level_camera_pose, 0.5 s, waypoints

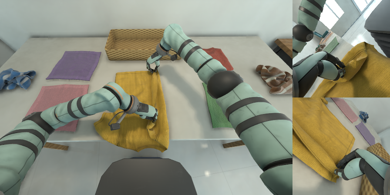R 44 441 444, 16 99 0, -99 16 -1, 1, tips 14 34 104, 18 49 105, 4 46 104. L 18 432 154, 16 99 1, -99 16 0, 0, tips 13 -44 100, 19 -51 107, 4 -36 99. Base. Head 0 45. Camera 468, 0 86 51, 100 0 0
R511610361516599500401516499001t500500500i500500500m500500500 L505608288516599501401516500000t500500500i500500500m500500500 B500500500 E500500

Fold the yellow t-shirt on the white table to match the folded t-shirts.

R511610361499600500400499499021t499489501i500507500m499509501 L505608289499600501400499500019t499519504i498497498m499482506 E501500
